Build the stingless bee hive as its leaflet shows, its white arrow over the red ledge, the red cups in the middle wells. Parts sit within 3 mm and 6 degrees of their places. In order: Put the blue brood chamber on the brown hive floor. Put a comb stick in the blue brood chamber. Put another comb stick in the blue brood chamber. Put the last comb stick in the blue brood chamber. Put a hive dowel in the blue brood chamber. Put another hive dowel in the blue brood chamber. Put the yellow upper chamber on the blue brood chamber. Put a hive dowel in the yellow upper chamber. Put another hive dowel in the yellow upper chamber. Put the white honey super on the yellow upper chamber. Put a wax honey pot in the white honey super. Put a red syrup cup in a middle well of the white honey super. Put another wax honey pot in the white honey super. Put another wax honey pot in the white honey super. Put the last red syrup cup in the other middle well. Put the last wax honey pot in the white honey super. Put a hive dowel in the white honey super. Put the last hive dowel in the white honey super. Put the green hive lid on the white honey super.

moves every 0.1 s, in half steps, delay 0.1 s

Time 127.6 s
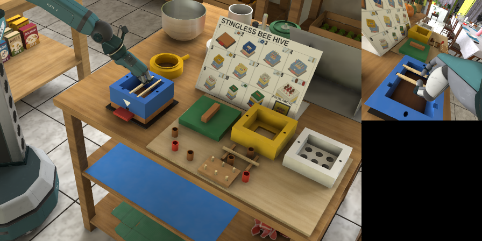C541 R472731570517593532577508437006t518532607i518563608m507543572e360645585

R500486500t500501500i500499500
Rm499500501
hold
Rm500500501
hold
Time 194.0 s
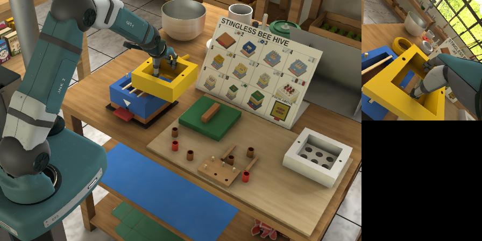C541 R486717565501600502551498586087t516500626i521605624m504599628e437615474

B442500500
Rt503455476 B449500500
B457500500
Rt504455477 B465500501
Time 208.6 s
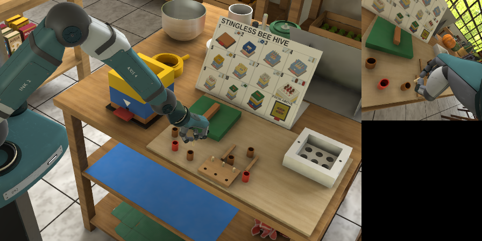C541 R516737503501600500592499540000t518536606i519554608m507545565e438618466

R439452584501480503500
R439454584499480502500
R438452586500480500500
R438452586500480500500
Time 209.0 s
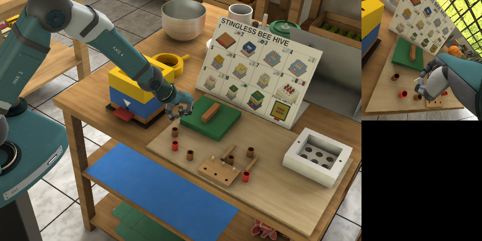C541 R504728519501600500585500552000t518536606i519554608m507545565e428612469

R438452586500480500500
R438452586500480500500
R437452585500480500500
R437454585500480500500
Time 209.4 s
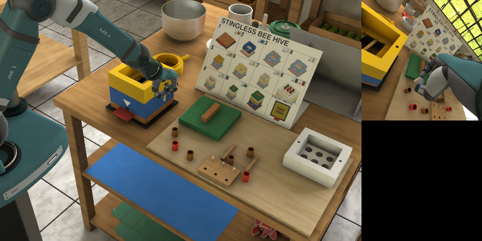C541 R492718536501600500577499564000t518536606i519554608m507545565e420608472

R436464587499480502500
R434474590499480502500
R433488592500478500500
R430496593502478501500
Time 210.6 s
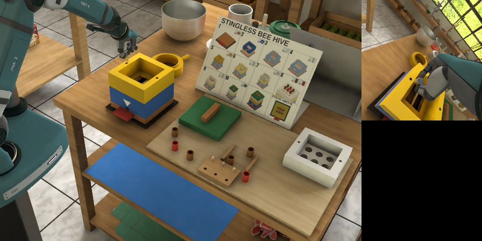C541 R459714580500600500549500587000t518536606i519554608m507545565e411613489

R492512507
hold
hold
R500500500
hold
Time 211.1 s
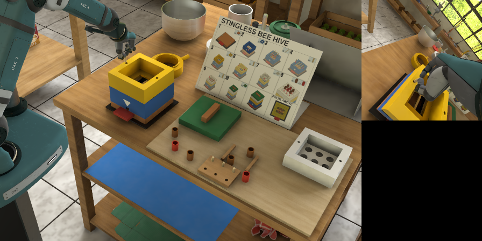C541 R458716581500600500549500587000t518536606i519554608m507545565e411614490

R502502501505500498500
R504504500508502497500
R504508500
R503510499
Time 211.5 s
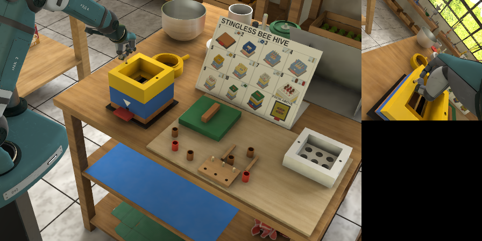C541 R458717582501600503550496587000t518536606i519554608m507545565e411614490

R500510500
R500510500
R500510500
R500510500
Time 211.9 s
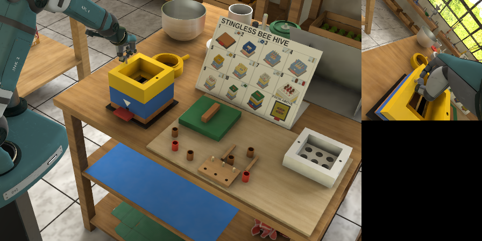C541 R459719582501600503550496587000t518536606i519554608m507545565e412615491

R498510499
R498510499
hold
hold
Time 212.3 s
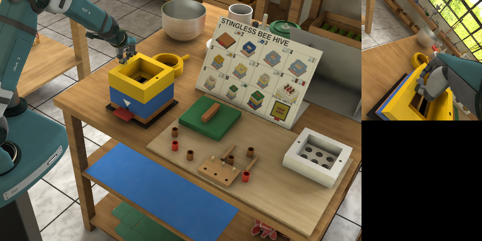C541 R458721582501600503549496587000t518536606i519554608m507545565e412616492

hold
Rt501502500
Rt500501500i500499500
Rt500499500i500501500
Rt500496501i500504500
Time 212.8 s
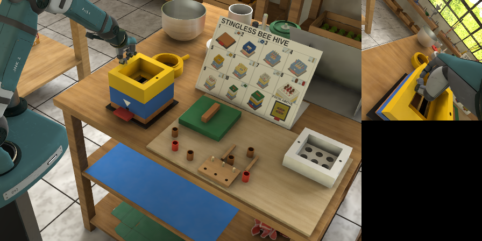C541 R458721582501600503549496587000t518536606i519554608m507545565e412616492

Rt500494501i499506500
Rt500497500i499507500m500499504
Ri499505500m500499507
Rm500499507
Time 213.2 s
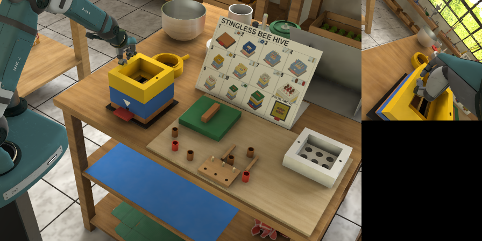C541 R458721582501600503549496587006t518531606i518560608m507544567e412616492

Rm500500505
R501494498
R501486498m499500502
R500478500
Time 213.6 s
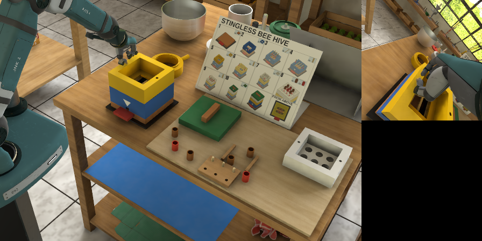C541 R459720582501600503550496587006t518532606i518562608m507544573e412615491

R501472498t500498501i500501500
R511474487500504500500m500500501
R524478474500506500500t500499500
R540488455500510500500
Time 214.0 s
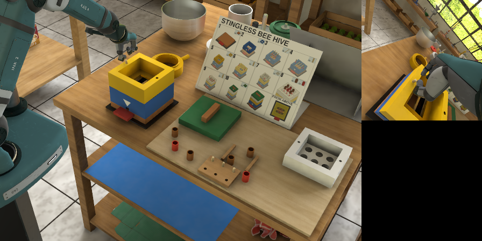C541 R460715580502600504551496586008t518531607i518563608m506543574e411613488

R552498439500514500500
R564504427500518500500
R573508418500520500500
R576510412497520501500
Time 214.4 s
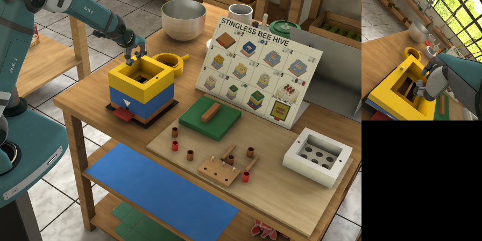C541 R471715568502600504560496580008t518531606i518563608m506543574e414611482

R578512413497522501500
R576518412497522501500
R576526412498522499500
R575534414498520499500
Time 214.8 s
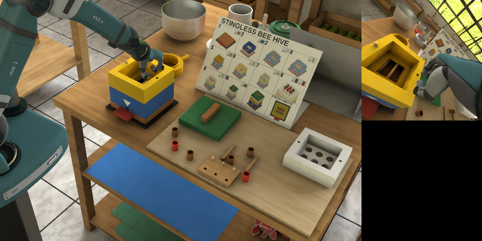C541 R486718550501600502571497570008t518531606i518563608m506543574e420610477

R574540416498520499500
R573544418497520501500
R573544418497520501500
R571542417499520502500
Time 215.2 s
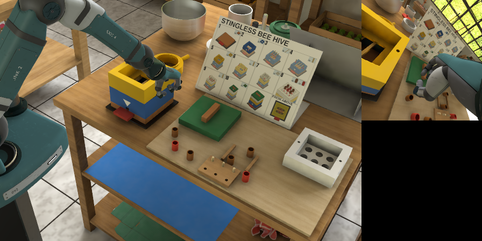C541 R501726534501600501581499559008t518531606i518563608m506543574e429614474

R572542415500520500500
R572544415500520500500
R571544417498518499500
R571544419498518499500
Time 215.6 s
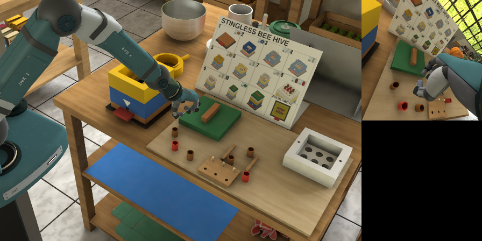C541 R515735518500600501588500547008t518531606i518563608m506543574e439620471

R568542420500518500500
R562540423500518500500
R555534433500514500500
R544530446500510500500
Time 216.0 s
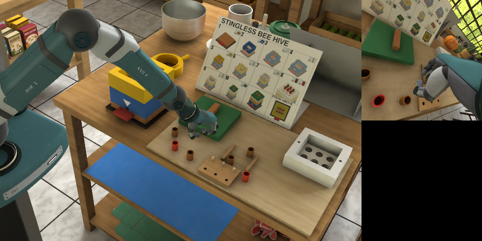C541 R528744502500600500594500535008t518531606i518563608m506543574e448628466

R536528458500508500500
R524526469501506498500
R513522482
R506510492
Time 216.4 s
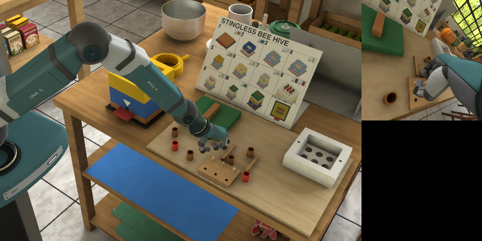C541 R535750495500600500595500530008t518531606i518563608m506543574e452632464

R502504496500500500500
hold
hold
R500510500
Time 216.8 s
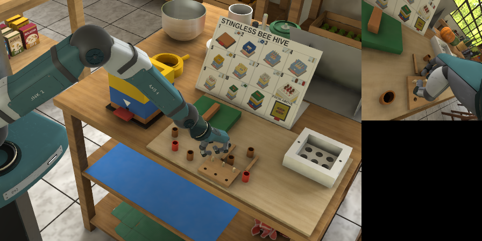C541 R535751494500600500595500530008t518531606i518563608m506543574e452633464

R500522500
R500526500
R500522500
hold
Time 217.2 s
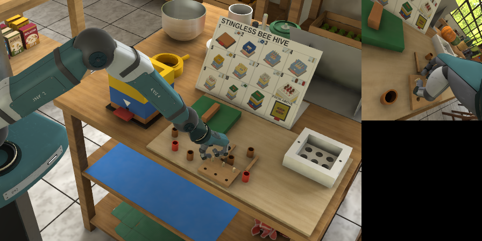C541 R535755494500600500595500530008t518531606i518563608m506543574e454636465

hold
hold
Rt500505500i500495500
hold
Ri501495500
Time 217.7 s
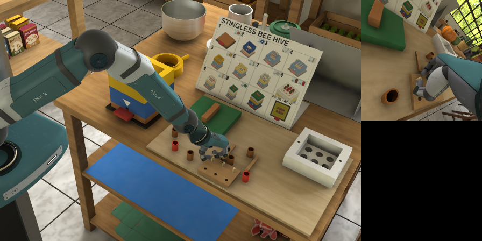C541 R535756494500600500595500530005t518533606i518561608m506543574e454636465

Ri501495500
Rt500501500i501495500
Rt500496500i500495500
Rt500497500
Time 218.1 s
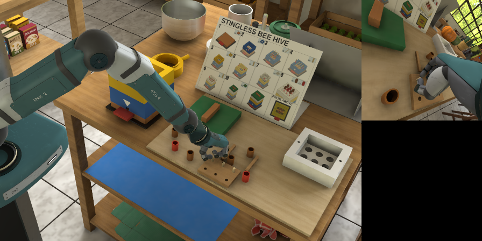C541 R535756494500600500595500530000t518536606i519555608m506543574e454636465

Rt500501499i500498498m500500499
Rt501504499i501497498m500500497
Rt500504499m500500497
Rm500500497
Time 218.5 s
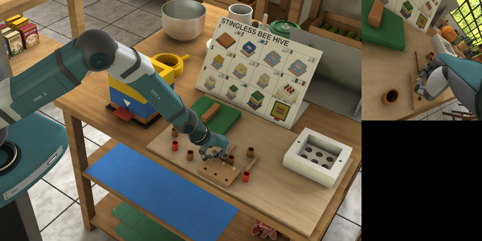C541 R535755494500600500595500530000t518535606i519553607m506543572e454636465

Rt500504499m500500497
Ri500497498m500500497
Ri500496498m500500497
hold
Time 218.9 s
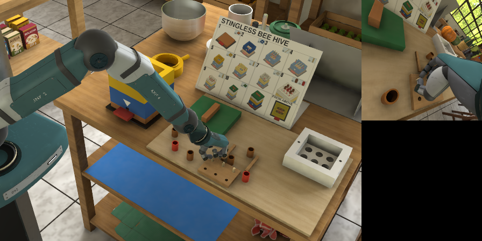C541 R535755494500600500595500530000t518535606i519554608m506543569e454636465

Rm500500497
hold
hold
R500494500m500501498
R500488500
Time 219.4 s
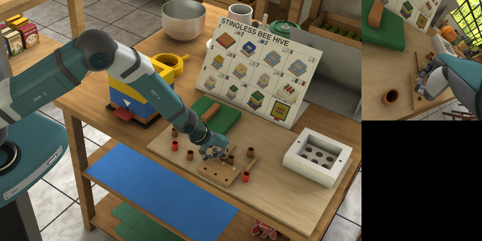C541 R535755494500600500595500530000t518535606i519553608m506543565e454636465

R500480500
R497474501
R492468507500498500500
R482462523500494500500
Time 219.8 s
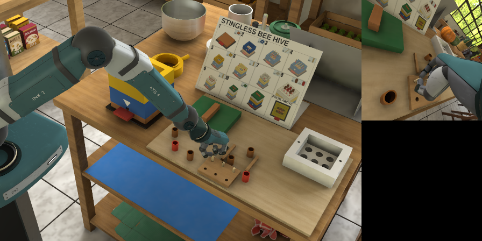C541 R535751495500600500595500530000t518535607i519553608m506544564e452632465

R472460540500490500500
R460456556500488500500
R449454569500486500500
R443454577500484500500
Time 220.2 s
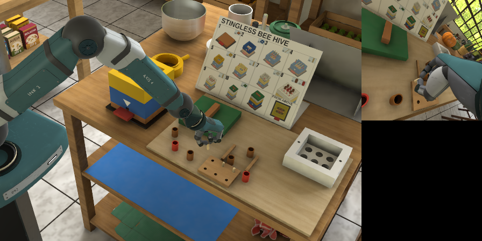C541 R529742503500600500593500537000t518535607i519553608m506544564e445625468

R441454580499482502500
R441454580499482502500
R440454582499482502500
R440452582500482500500
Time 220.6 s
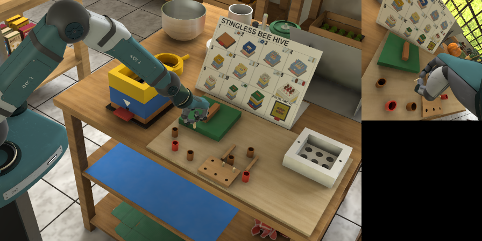C541 R517733519500600500588500548000t518535607i519553608m506544564e436619472

R440452582500482500500
R438454581500482500500
R438454581500482500500
R441454580500482500500
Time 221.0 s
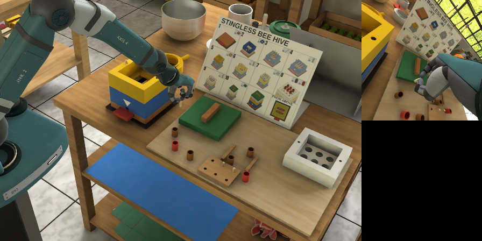C541 R505723535500600500580500560000t518535607i519553608m506544564e428614475

R442454579500482500500
R445460573500484500500
R451468565499486502500
R460480556500488500500
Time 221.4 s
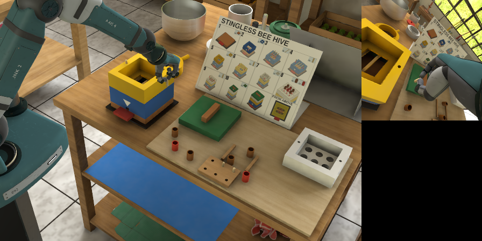C541 R494715550501600499572500569000t518535607i519553608m506544564e422612478

R467496546500490500500
R473508533500494500500
R482514523502496501500
R490514511
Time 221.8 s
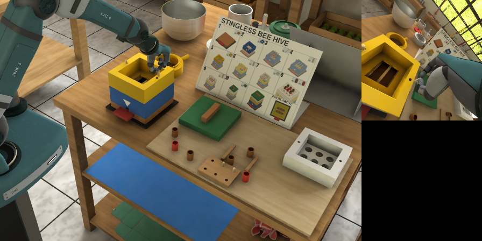C541 R488714559500600499568500574000t518535607i519553608m506544564e420613481

R496508505
hold
hold
hold
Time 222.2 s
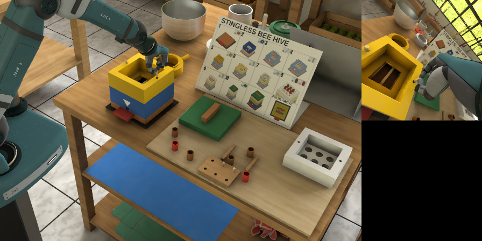C541 R487715560500600500567500574000t518535607i519553608m506544564e421613482

R500502500499500502500
R502504501495502506500
R504506502495502506500
R502508501
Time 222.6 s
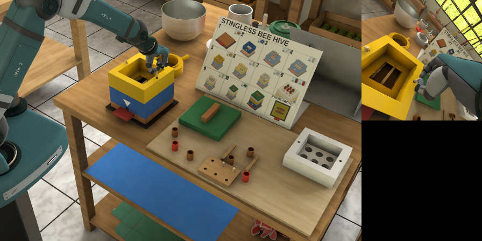C541 R487716560497600497568504573000t518535607i519553608m506544564e421614483

R500508500499500502500
R500510500
R500510500
R501510498
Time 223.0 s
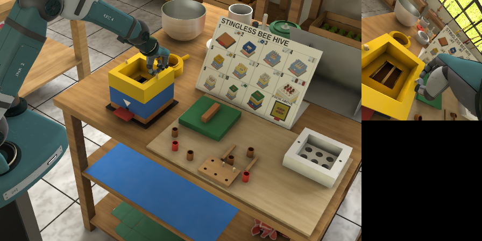C541 R487718560496600497568505573000t518535607i519553608m506544564e422615484

R499508497
R500510500
R500508500
hold
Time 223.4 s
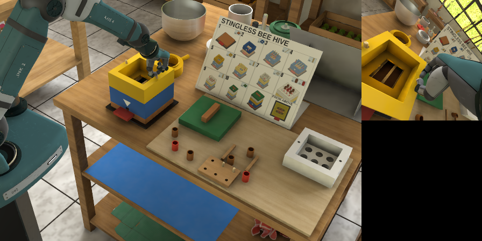C541 R487720560497600497568505573000t518535607i519553608m506544564e423616484

hold
hold
Rt500502499i500499500
Rt500500499i500499500
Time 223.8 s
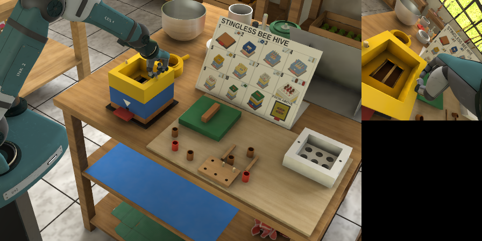C541 R487720560497600497568505573000t518535607i519553608m506544564e423616484

Rt500498500i500502500
Rt500495500i499504499
R500500500t500494500i499509499m500500502
Rt500498500i499508500m500498504
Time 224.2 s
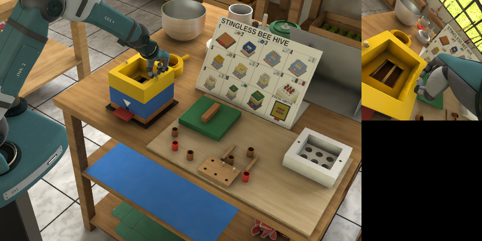C541 R487720560497600497568505573005t517531606i518557607m506544564e423616484

Rm500499507
Rm500499507
R500496500m500501506
R500490500m500500502
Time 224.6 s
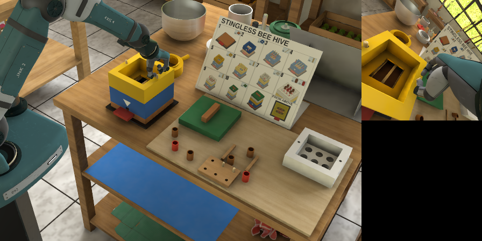C541 R487720560497600497568505573006t517531606i518563608m506543572e423616484

R500482500m500501502
R498474499
R498470499
R500468500
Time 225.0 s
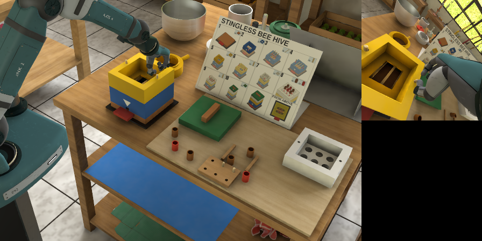C541 R487715560497600497568504573007t517531606i518563608m506544574e421614483

R500470500
R501474498
R501482498
R500492500
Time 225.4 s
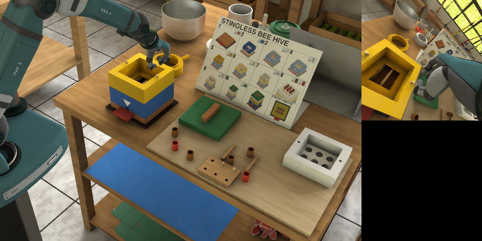C541 R487710560497600497568504573007t517531606i518563608m506544574e420613481

hold
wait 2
Rt500499501i500501502m500500501
Rt501493508i499509511m499501512
Rt501479517i498524517m498509532
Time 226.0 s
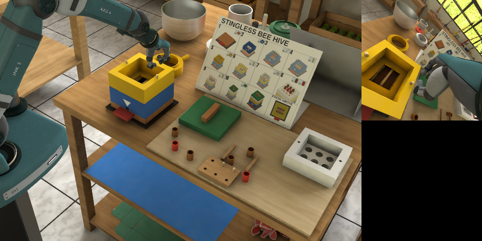C541 R487710560497600497568505573010t518530609i517566612m506543577e420613481

Rt501466516i501536513m497537546
Rt499468509i503529505m498559537
Rt498477501i505515500m500553518
Rt497489499i503506500
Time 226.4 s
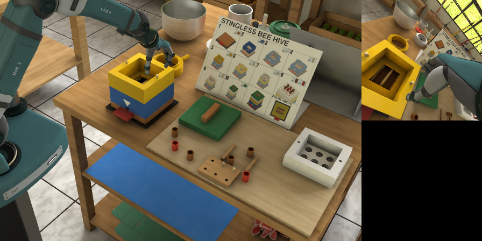C541 R487710560497600497568505573090t517493624i519601625m503596626e420613481

Rt498494499i502504500m501511500
Ri501503499m500503500
Rt499501500i501500500m500498500
R499500497501498498500t499513501i500487501m500488500
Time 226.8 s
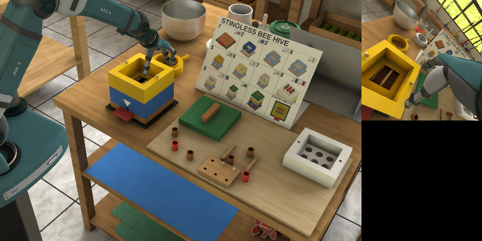C541 R487710560497600497568505573096t515488623i521603625m504606625e420613481

R497500496502496496500t500517501m500488500
R495500496503496495500i500490499m500488500
R495500496503496493500t500505500i500492499m500489500
R497500496503496493500t500504500i500496500m500495500
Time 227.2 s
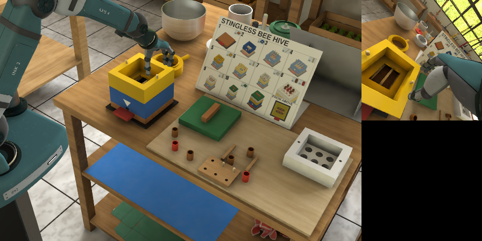C541 R487710559500600499566501575070t515505624i521589625m504591625e419612480

R497500496503496495500i500496500m500495500
R498500499t500506500m500501500
R498500499501498498500t500508500i500496500m500499500
Rt500503500i500498500m500499500
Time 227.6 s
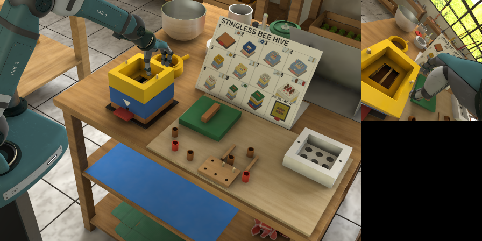C541 R486710559503600500565498576062t515510624i521585625m504588625e418611480

R500500500500500500500t500498500i500501500m500498500
Ri500501500
Ri500501500 B502500500
B507500500
B514500499
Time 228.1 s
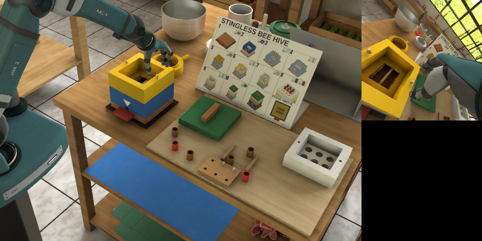C541 R487710559503600500565498576062t515509624i521585625m504586625e419611479

B522500498
B529500498
B536500498
B542500497
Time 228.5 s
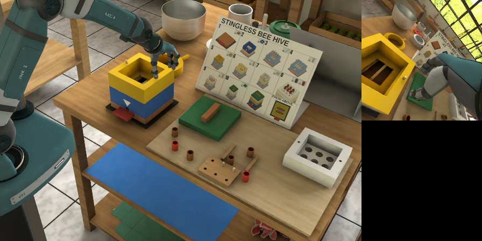C541 R495710553503600500565498576062t515508624i521585625m504586625e429611473

B549500496
B554500496
B559500496
B563500496
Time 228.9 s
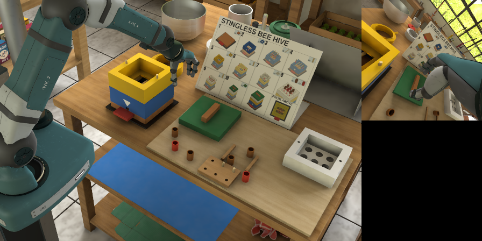C541 R514710542503600500566498575062t515508624i521585625m504586625e448611461

B567500496
B571500495
B574499495
B575499495
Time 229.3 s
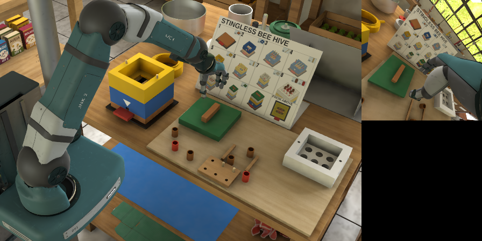C541 R539710525503600500567498574062t515508624i521585625m504586625e473611445

B576500496
B577500497
B576500495
B575499495
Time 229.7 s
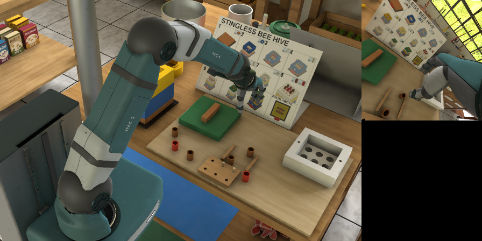C541 R567710507503600499568498574062t515508624i521585625m504586625e499611428

B573499495
B570500497
B567500498
B563500496
